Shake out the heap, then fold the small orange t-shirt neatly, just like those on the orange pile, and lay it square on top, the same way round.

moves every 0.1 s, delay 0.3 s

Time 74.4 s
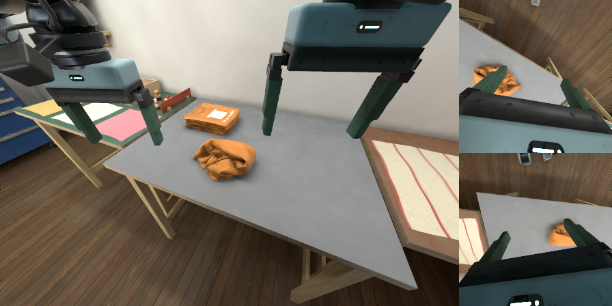C541 R528536297500600500400500507110e597505271 L450550309499600501400499506110e385515275 E503541

hold
B502502497
B506507488
B512514476
B518521465
B523527457
B526530451
B528532447
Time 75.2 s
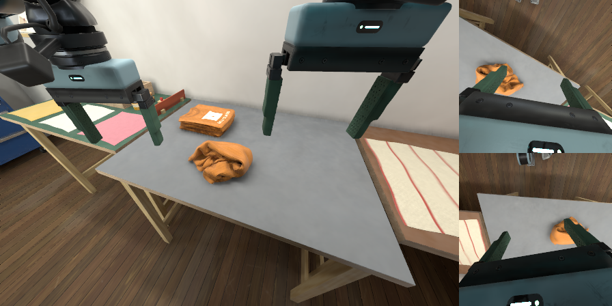C541 R528536297499600500400499507110e596505272 L450549309499600501400499505110e385515273 E503541

B528531446
B527529449
B524526455
B519523463
B513516473
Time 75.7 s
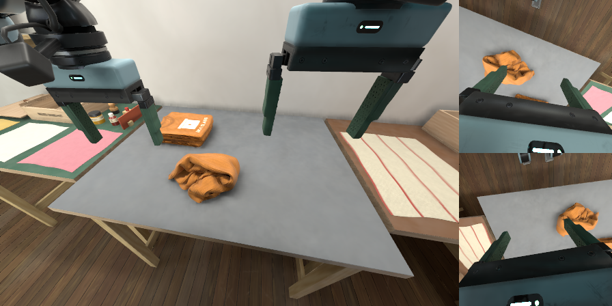C541 R528536297500600500400500507110e597505271 L451550309499600500400499505110e386515271 E503541

B508509484
hold
hold
hold
hold
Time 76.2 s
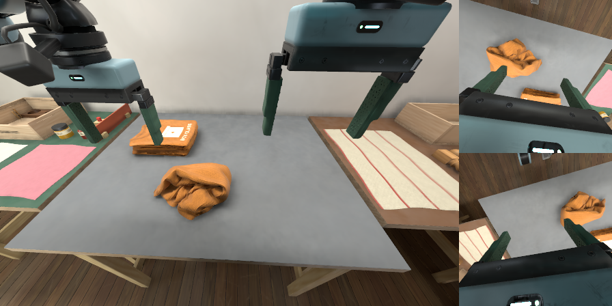C541 R528536297500600500400500507110e597505271 L451550309499600500400499505110e386515274 E503541

hold
hold
hold
L498508502500500500495
L495518506500500500485
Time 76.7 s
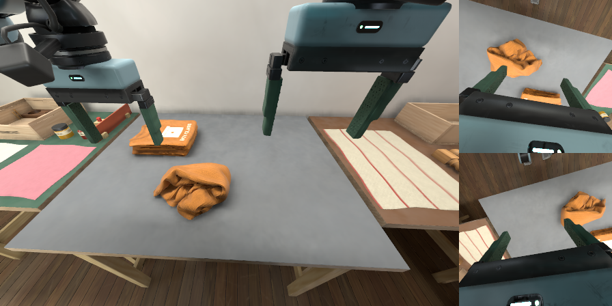C541 R528536297500600500400500507110e597505271 L451550309499600501400499505110e385515275 E503541

L492528509
L490535511500500500490
L490539512e491517500
L490539513500500499490
L490539513
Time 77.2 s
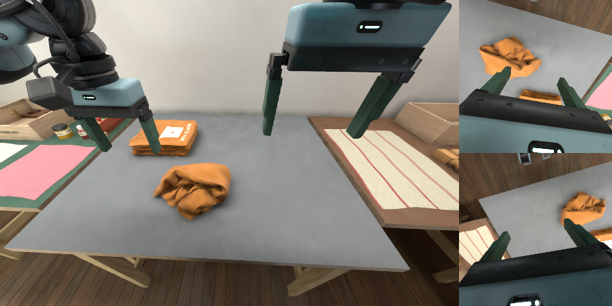C541 R528536297500600500400500507110e597505271 L448559312499600500400499506088e384519275 E503541

L490537512500499500495
L491530510
L494521507
L497511503
L499503501
